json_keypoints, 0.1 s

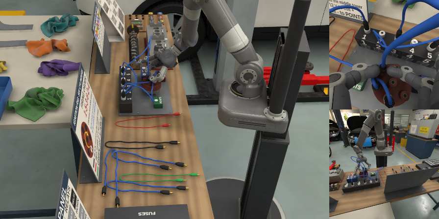R 522 -148 118, 62 38 -69, 51 -86 -1, 13, tips 0 -20 156, 30 108 169, 0 16 159, -30 109 169. Base. Camera 198 1501 1171, 11 -79 -60, -99 -17 3
{"arm": {"points": [446.9, -192.8, 200.8, 513.1, -133.3, 118.6, 529.9, -161.7, 118.2], "thumb": [0.0, -20.4, 156.4], "index": [30.3, 108.3, 169.2], "middle": [0.0, 15.8, 159.0], "ring": [-30.3, 108.7, 169.0]}, "base": [0.0, 0.0, 0.000]}

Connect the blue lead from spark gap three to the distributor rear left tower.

{"arm": {"points": [445.5, -192.6, 197.3, 501.2, -115.0, 115.4, 539.8, -179.8, 114.9], "thumb": [0.0, -42.4, 161.4], "index": [30.3, 123.3, 157.2], "middle": [0.0, 38.8, 162.0], "ring": [-30.3, 123.7, 157.0]}}
